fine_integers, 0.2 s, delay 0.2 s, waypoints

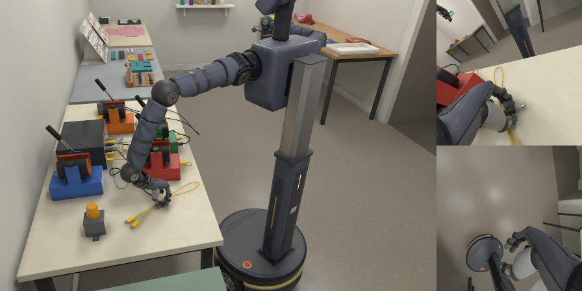R 441 -374 1132, -24 63 -74, -14 -77 -62, 28, tips 15 25 124, 24 68 126, 6 68 125, -10 40 66, -22 39 60. L 64 599 815, -10 -2 -99, -14 99 -1, 17, tips 15 -31 125, 23 -63 125, 6 -64 125, -10 -41 66, -21 -39 60. Base. Camera -824 1115 1711, 63 -57 -52, -66 -75 4
44133,-37359,113179,-24308,653,3561,2774,1508,2547,12436,2364,6837,12561,598,6806,12513,-963,4036,6636,-2152,3937,6008,6398,59862,81494,2087,-30292,194,1716,1486,-3124,12468,2344,-6318,12532,600,-6362,12472,-975,-4053,6647,-2107,-3865,6000,0,0,0

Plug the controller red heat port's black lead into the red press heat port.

44149,-37221,113224,-24321,657,3567,2771,1495,2486,12470,2372,6779,12567,594,6786,12545,-964,4039,6664,-2139,3938,6016,6405,59944,81216,2092,-30271,180,0,1496,-3896,12307,2344,-5818,12532,605,-6041,12417,-977,-4058,6647,-2107,-3865,5900,2,0,-3
